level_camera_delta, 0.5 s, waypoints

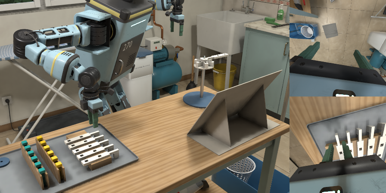R -221 681 1196, 0 100 -1, 56 -1 -83, 28. L 213 532 2173, 0 100 0, -41 0 91, 110. Base. Camera 770, 0 42 91, 100 0 0

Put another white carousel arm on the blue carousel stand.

R498544499500500500500 L500500500 B500500500
